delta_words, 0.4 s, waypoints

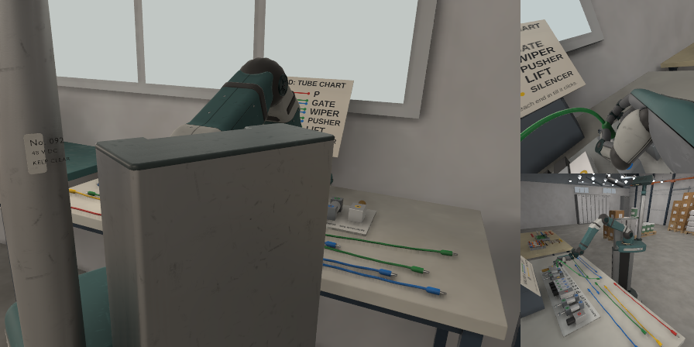R 182 389 1219, -20 45 87, 97 -2 24, 1, tips 17 36 105, 19 58 107, 6 45 63. Base. Camera 502, 1 29 96, 100 -4 0

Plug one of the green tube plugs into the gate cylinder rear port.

R right 25 down 23 away 56 tipaway 1 tipleft 1 close 1t502515491i503484490m500499499
